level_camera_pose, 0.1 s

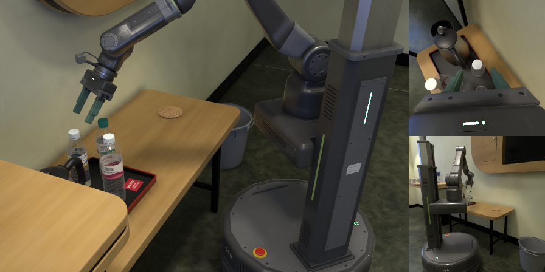R -341 652 1151, -46 80 -37, -63 -1 77, 64. Camera 1408, 1 53 85, 100 -2 0
R415663538454580463437499577064

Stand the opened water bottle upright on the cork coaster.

R415664538454580463437499577064
